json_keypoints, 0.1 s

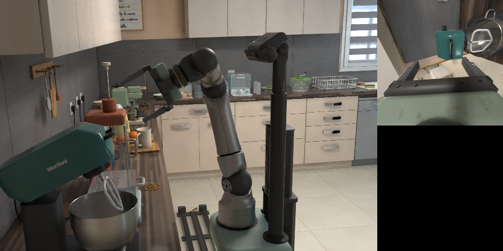R 393 281 494, 89 3 -46, -46 -1 -89, 110. Base. Camera 348 1360 673, -9 -97 -23, -99 10 -3
{"arm": {"points": [286.2, 277.2, 548.6, 422.5, 281.4, 551.5, 363.4, 280.2, 436.2]}, "base": [0.0, 0.0, 0.000]}

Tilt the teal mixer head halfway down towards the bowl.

{"arm": {"points": [281.0, 278.9, 564.2, 417.3, 282.5, 567.6, 358.6, 281.3, 452.1]}}
